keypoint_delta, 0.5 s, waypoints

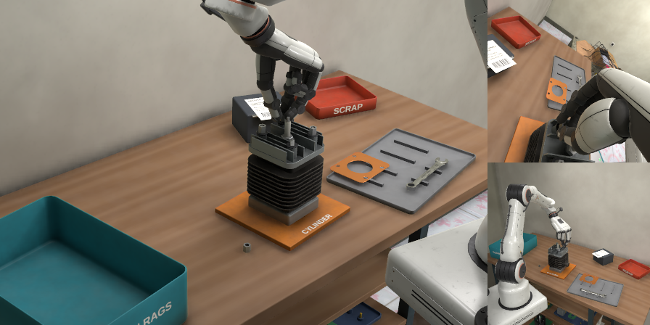R 94 694 1446, 0 100 -1, 84 1 54, 1, tips 22 54 176, 34 78 179, 8 75 177, -14 58 81, -31 59 73. Base. Camera 904, 1 49 87, 100 -2 0

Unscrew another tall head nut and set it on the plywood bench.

R500497500495500497505500503t500497500i500502499m500504500r500499502l500499502 B500500500
